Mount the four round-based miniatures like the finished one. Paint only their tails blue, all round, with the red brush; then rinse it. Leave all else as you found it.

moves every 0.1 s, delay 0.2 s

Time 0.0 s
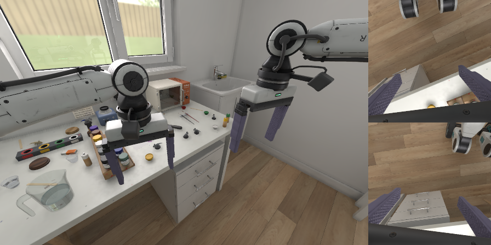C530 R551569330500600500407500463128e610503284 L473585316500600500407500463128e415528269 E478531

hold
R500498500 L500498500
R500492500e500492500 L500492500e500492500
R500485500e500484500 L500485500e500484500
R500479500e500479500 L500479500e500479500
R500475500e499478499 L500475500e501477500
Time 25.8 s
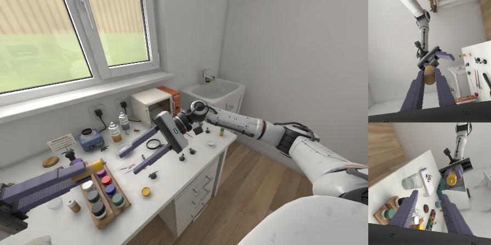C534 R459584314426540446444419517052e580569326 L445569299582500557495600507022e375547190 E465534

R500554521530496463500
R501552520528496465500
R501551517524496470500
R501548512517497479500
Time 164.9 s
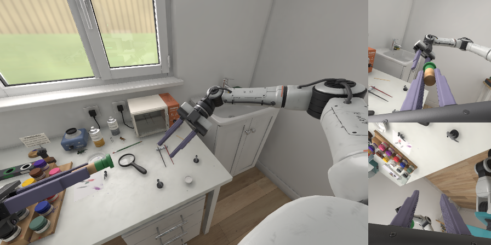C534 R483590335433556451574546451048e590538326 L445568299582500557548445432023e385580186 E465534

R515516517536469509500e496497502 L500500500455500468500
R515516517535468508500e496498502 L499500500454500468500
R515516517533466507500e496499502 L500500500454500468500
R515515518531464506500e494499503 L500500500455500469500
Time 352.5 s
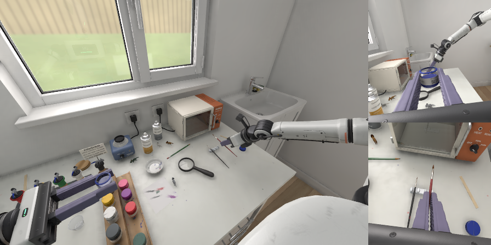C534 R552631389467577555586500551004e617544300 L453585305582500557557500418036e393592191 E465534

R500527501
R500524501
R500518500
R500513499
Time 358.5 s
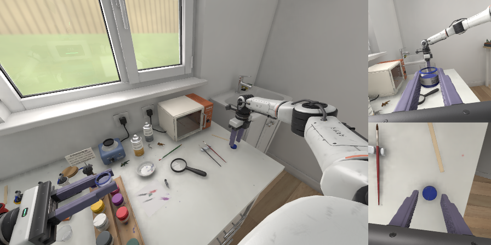C534 R574642399500600500582500557050e586553327 L453585305582500557557500418036e392592191 E465534

hold
hold
hold
hold
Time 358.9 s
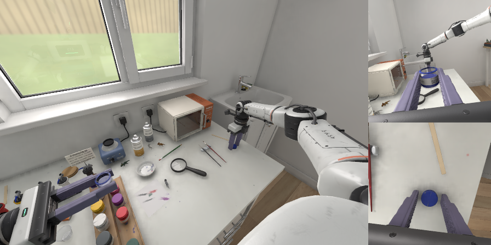C534 R573648399500600500582500557050e583557328 L453585305582500557557500418036e392592191 E465534

hold
R500500500500500500460
R500500500500500500460
R500500499500500500460
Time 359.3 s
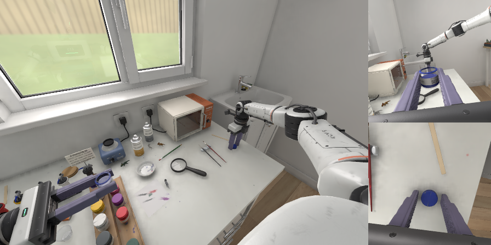C534 R573647399500600500582500557050e583557328 L453585305582500557557500418036e392592191 E465534

hold
R500500500500500500460
R500500501500500500490
R500500500500500500490
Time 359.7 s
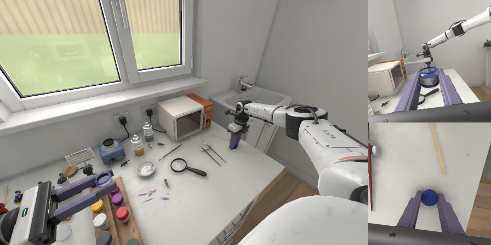C534 R573647399500600500582500557035e583557328 L453585305582500557557500418036e392592191 E465534

R500500500500500500490
hold
hold
hold
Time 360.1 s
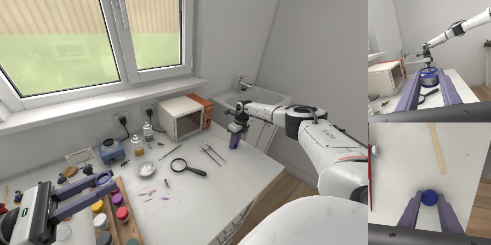C534 R574647399500600500582500557035e583557328 L453585305582500557557500418036e392592191 E465534

hold
R499483499500499500500
R497465497500497500500
R489455490500490500500
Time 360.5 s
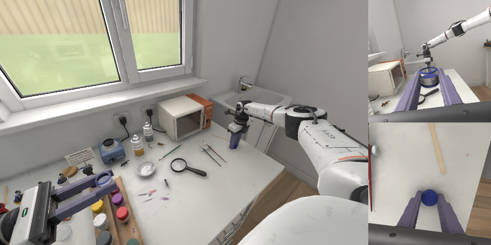C534 R573647399500600500582500557035e583557328 L453585305582500557557500418036e392592191 E465534

R477455482499480500500e521477490
R466463474499471500500
R459472468499465500500
R457476465499462500500
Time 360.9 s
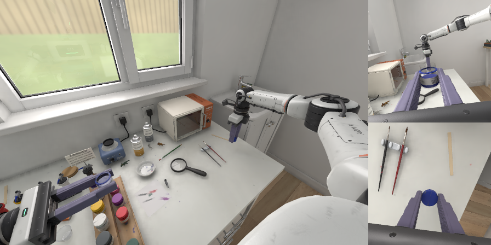C534 R566628393500600501567499574035e592548325 L453584305582500557557500418036e392592191 E465534

R456477465499461500500
R456477465499462500500
R455476465498462501500
R455476465498461501500
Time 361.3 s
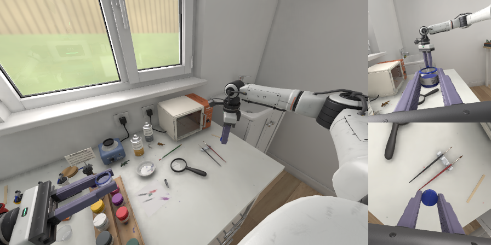C534 R547617378501600502516498599035e597544322 L453584305582500557557500418036e392592191 E465534

R455477465499461500500
R456477465499462500500e483491510
R456477466499462500500e479490512
R456477466499462500500e474489513
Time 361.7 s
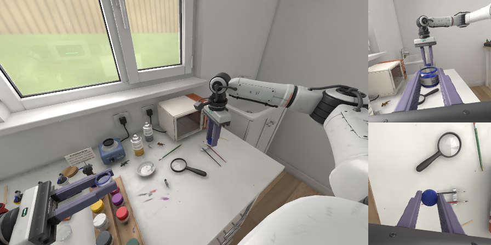C534 R528606363500600501458499591035e593542324 L453584305582500557557500418036e392592191 E465534

R456477465499462500500
R456476465500462500500
R456476466500463501500
R457477466499463501500
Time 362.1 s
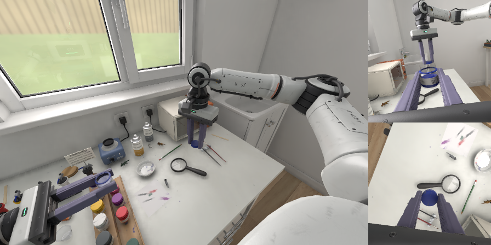C534 R508595348500600501415500552035e583537329 L453584305582500557557500418036e392592191 E465534

R456477466499462500500
R456476466500462500500
R456476466500463500500e454483502
R457477466500463501500
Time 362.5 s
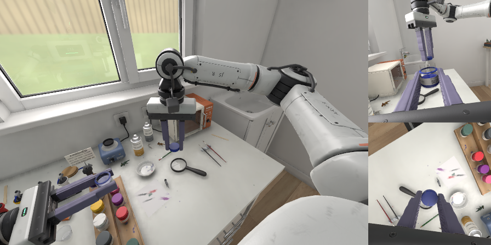C534 R489585332500600500400500496035e565533334 L453584305582500557557500418036e392592191 E465534

R457478466499463501500
R457482467499468500500e454480490
R458488468500475500500e456478486
R460497471501484501500
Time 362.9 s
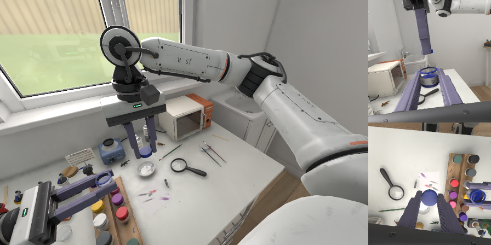C534 R470575317500600499418500443035e544526333 L453585305582500557557500418036e392592191 E465534

R464504474500492501500
R470507479
R477506485
R488504492500500501500
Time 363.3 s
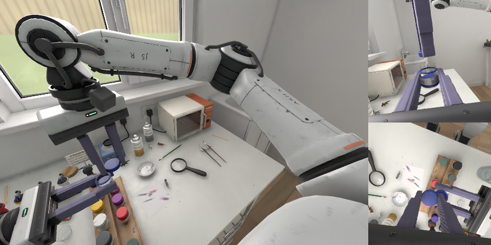C534 R453574305500600500432500427035e525521327 L453585305582500557557500418036e393592191 E465534

hold
hold
R500500500
R500501500
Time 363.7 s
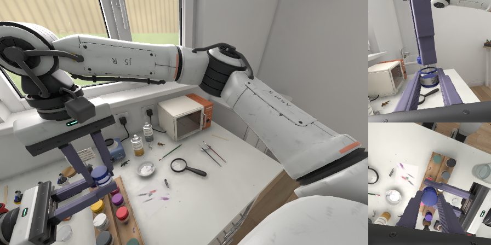C534 R448576302499600500432500427035e519521325 L453585305582500557557500418036e392592191 E465534

R500505500
R500509500500503500500
R500507500500517500500
R500502500500533500500
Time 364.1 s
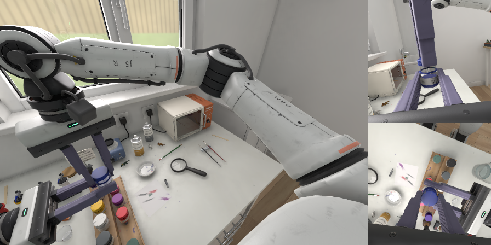C534 R448577301499600500431499427035e519522325 L453585305582500557557500418036e392592191 E465534

R500500500500546501500
R500500500500554500500e503490498
R500500500499557500500
R500500500500557500500
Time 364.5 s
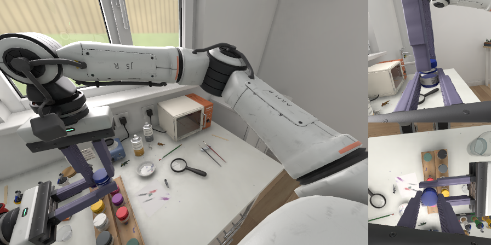C534 R448578302499600500403499475035e519521325 L453585305582500557557500418036e392592191 E465534

R500500500500557500500
R500500500500558501500
R500500500500558500500e503488496
R500500500499557500500
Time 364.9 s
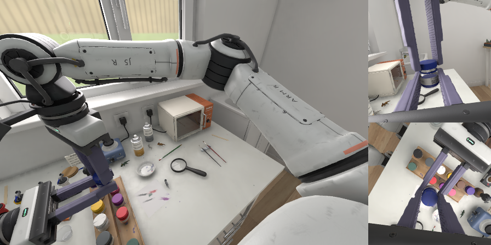C534 R448579302500600500418500558035e520517324 L453585305582500557557500418036e393592191 E465534

R500500500500557500500
R500500500500558500500
R500500500500558500500e502487494
R500500500500558500500
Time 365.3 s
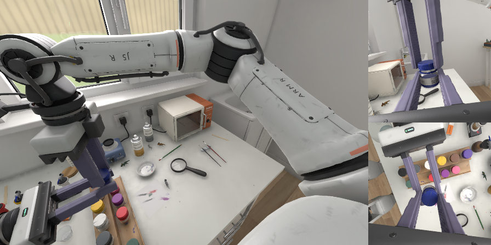C534 R448579302500600500492500600035e520512322 L453585305582500557557500418036e392592191 E465534

R500500500500557500500
R500500500500557500500
R501500500500558500500e502485491
R501500500500558500500
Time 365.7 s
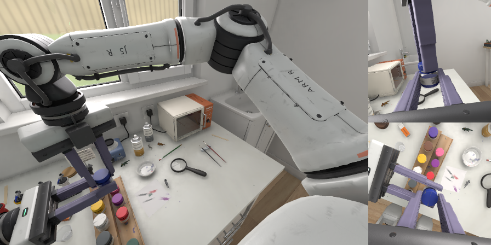C534 R448579302500600500572500570035e521507319 L453585305582500557557500418036e392592191 E465534

R500500500500557500500
R500500500500557500500
R500500500500558500500
R501500500500558500500
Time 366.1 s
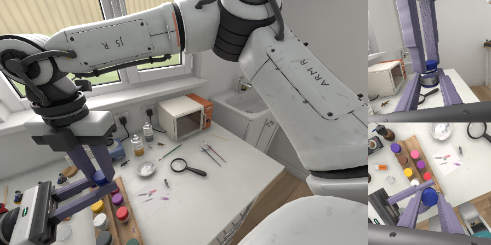C534 R448579302500600500599500489035e521501315 L453585305582500557557500418036e392592191 E465534

R500500500499557500500e500484485
R500500500499556500500
R500500500500550500500e498484482
R501500500500543500500e492472462
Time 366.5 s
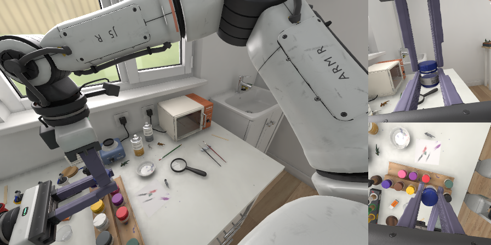C534 R448579301500600499557500418035e521494310 L453584304583500556556500417036e392592192 E465534

R500500500500528500500e491474461
R499499501501514500500
hold
hold
